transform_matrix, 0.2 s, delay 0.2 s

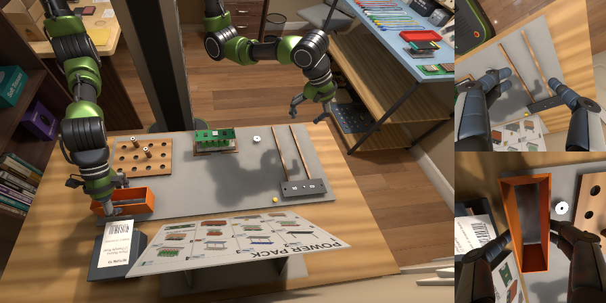R 659 -61 89, -1 0 -100, -100 0 1, 50, tips 0 -34 145, 12 34 146, -12 34 147. L 452 557 163, 0 -1 -100, 51 86 -1, 59, tips 0 39 145, 12 -38 147, -12 -38 147. Base. Camera 908 209 688, -54 9 -84, 12 99 3
right matrix: 0.001 -1.000 -0.007 0.659 -1.000 -0.001 -0.004 -0.061 0.004 0.007 -1.000 0.089; gripper: 0.050; thumb: 0.000 -0.034 0.145; index: 0.012 0.034 0.146; middle: -0.012 0.034 0.147
left matrix: -0.861 0.508 -0.004 0.452 0.508 0.861 -0.009 0.557 -0.002 -0.010 -1.000 0.163; gripper: 0.059; thumb: 0.000 0.039 0.145; index: 0.012 -0.038 0.147; middle: -0.012 -0.038 0.147
base: 0.000 0.000 0.000

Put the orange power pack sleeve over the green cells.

right matrix: 0.001 -1.000 -0.006 0.650 -1.000 -0.001 -0.003 -0.048 0.003 0.006 -1.000 0.181; gripper: 0.035; thumb: 0.000 -0.019 0.142; index: 0.012 0.021 0.144; middle: -0.012 0.021 0.144
left matrix: -0.861 0.509 -0.003 0.452 0.509 0.861 0.001 0.559 0.003 0.000 -1.000 0.163; gripper: 0.060
